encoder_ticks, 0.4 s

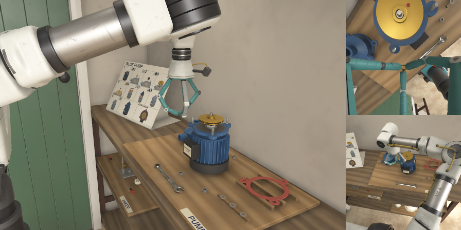R joints 116 22 -103 105 108 -81 -117, 552 14 159, 0 1 -100, -96 -28 0, 10, tips 0 -11 166, 10 6 167, -9 5 167. Torso joints 301. Camera 176 -742 460, 40 86 -31, 91 -42 1
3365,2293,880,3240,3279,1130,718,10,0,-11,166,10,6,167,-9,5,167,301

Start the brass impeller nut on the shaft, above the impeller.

3356,2318,916,3098,3281,1040,332,0,0,-9,164,6,4,164,-4,2,164,302
